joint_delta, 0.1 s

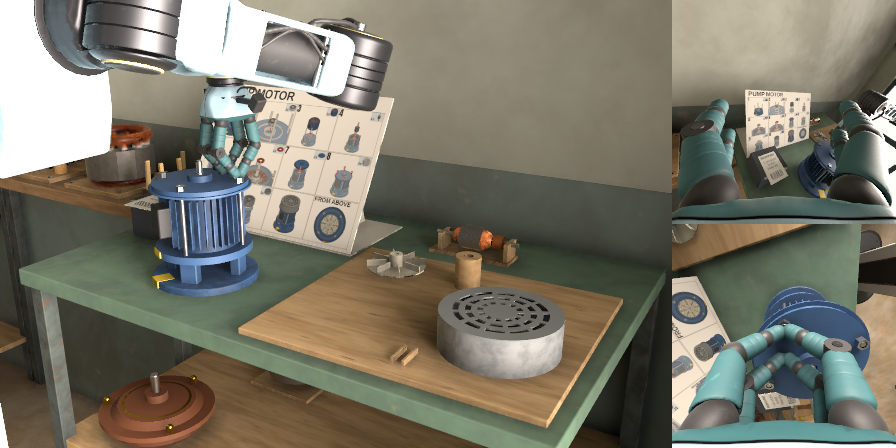R joints 73 23 -77 102 -104 99 90, 425 -32 188, 0 -1 -100, -97 24 0, 0, tips 17 -6 130, 19 7 130, -19 5 131, -19 -5 131. L joints -1 22 55 127 -81 85 -108, 411 367 404, 80 -60 -7, -55 -77 31, 112, tips 19 66 131, 19 -66 131, -19 -66 131, -19 66 131. Torso joints 773. Base. Camera -441 -784 472, 80 51 -32, 54 -84 -1

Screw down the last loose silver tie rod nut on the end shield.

R486503507493491498626500t502525484i500466474m500465473r500535473 L501501499500499500501500
